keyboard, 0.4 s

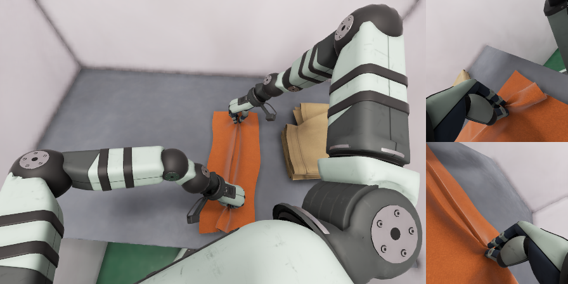R 88 637 454, 0 100 0, -100 0 9, 0, tips 14 28 104, 18 42 105, 3 39 105, -11 38 102. L 54 636 145, 0 100 1, -100 0 10, 2, tips 12 -27 105, 18 -42 105, 3 -42 106, -11 -39 103. Base. Head -26 60. Camera 1509, 0 87 49, 100 0 0

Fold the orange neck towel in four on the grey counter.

R> a1 r7 L> r7 w1 x2 thumb 0 -1 0 index 0 2 -1
